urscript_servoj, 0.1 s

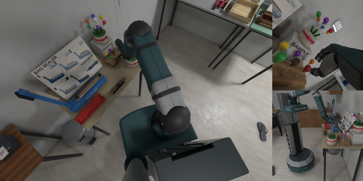R joints -6 67 88 -43 -8, 766 86 158, 52 -3 -85, 84 20 50, 35, tips 15 22 125, 21 72 125, 4 72 126. Torso joints 809. Camera -2 157 938, 40 -11 -91, -27 -96 0
servoj([-0.1060, 1.1756, 1.5386, -0.7536, -0.1370])
rq_move(162)
set_thumb([0.015, 0.022, 0.125])
set_index([0.021, 0.072, 0.125])
set_middle([0.004, 0.072, 0.126])
set_torso([0.809])

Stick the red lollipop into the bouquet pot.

servoj([-0.1059, 1.2229, 1.4869, -0.7484, -0.1371])
set_index([0.021, 0.072, 0.126])
